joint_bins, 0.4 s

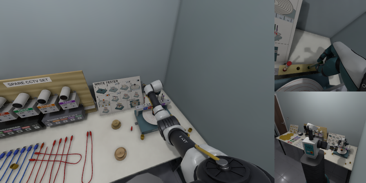R joints 42 21 54 -3 -65 31, 612 -486 133, 0 0 -100, 76 -65 0, 0, tips 15 37 124, 16 57 125, 7 44 71, -9 41 63, -21 39 57. Torso joints 420. Base. Camera 72 -44 736, 70 -35 -62, -45 -89 0

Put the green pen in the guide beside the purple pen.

132 131 147 131 105 124 0 128 128 128 129 127 127 128 128 125 127 128 125 128 128 126 128 128 128 128
